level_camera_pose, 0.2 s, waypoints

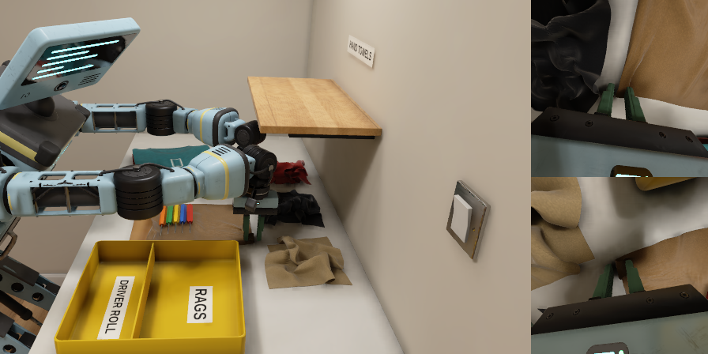R 1 643 1094, -2 100 1, -99 -2 -11, 23. L -23 641 1293, -2 100 0, -99 -2 -10, 20. Base. Camera 661, 2 40 92, 100 -5 0
R500661523498600501401498489023 L494660573498600500401498490020 B500500500

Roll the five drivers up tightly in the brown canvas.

L494661573498600500401498490020
